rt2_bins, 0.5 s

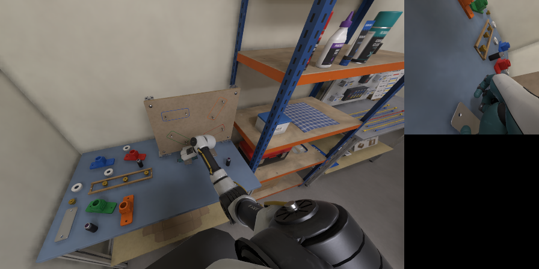R 555 -223 860, 33 -9 -94, 26 96 0, 35, tips 15 13 111, 15 81 112, 6 44 74, -10 40 66, -21 39 60. Base. Head -30 42. Camera 65 -45 1544, 64 -37 -67, -50 -87 0

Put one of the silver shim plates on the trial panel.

0 138 125 109 127 129 130 162 128 128 128 128 128 128 128 128 128 128 128 128 128 128 128 128 128 128 128 128
